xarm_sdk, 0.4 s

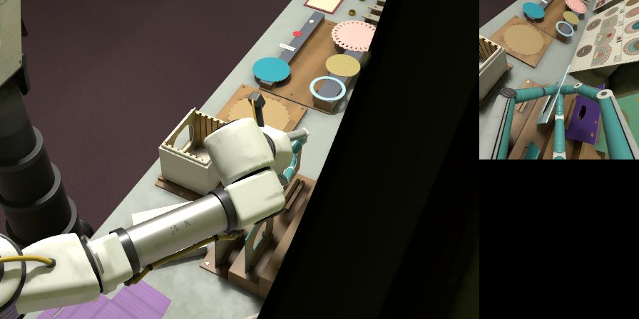R 544 139 169, 6 71 -70, 100 -8 0, 0, tips 0 -7 199, 4 3 199, -4 3 199. Base. Camera 742 -569 978, -26 61 -75, 91 41 1
arm.set_servo_cartesian([544.4, 139.3, 169.5, -179.9, -45.4, 85.2])
arm.set_gripper_position(0)
arm.move_thumb(0.0, -7.1, 198.7)
arm.move_index(4.5, 3.1, 198.8)
arm.move_middle(-4.2, 3.2, 198.9)
base.move(0.0, 0.0, 0.0)

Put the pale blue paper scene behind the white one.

arm.set_servo_cartesian([448.8, 150.8, 219.6, -179.2, -41.8, 84.6])
arm.set_gripper_position(7)
arm.move_thumb(0.0, 2.9, 194.8)
arm.move_index(-7.9, -4.7, 192.9)
arm.move_middle(7.1, -4.4, 193.2)
base.move(0.1, -0.2, 0.0)
